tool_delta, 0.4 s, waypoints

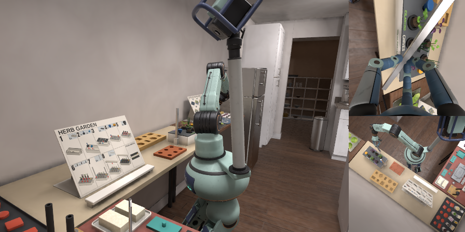R 245 344 1662, -54 84 8, -47 -38 79, 6, tips 0 -19 146, 4 5 145, -6 5 145. Base. Camera 517, 1 19 98, 100 -3 0

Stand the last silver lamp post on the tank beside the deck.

R497553445471525530520t500528484i472481473m529482474 B500500500
